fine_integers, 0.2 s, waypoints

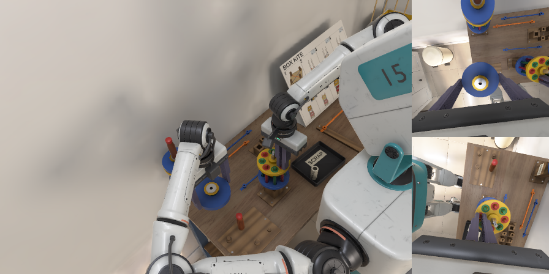R 353 31 965, -1 0 -100, 99 11 -1, 9. L 388 281 1037, 0 0 -100, 11 -99 0, 105. Base. Camera -44 459 1806, 60 -28 -75, -59 -79 -17
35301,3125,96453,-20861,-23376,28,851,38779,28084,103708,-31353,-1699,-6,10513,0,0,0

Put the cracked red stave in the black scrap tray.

35293,3134,98740,-20948,-23463,83,0,38775,28081,103733,-31358,-1678,-27,9526,-57,0,0
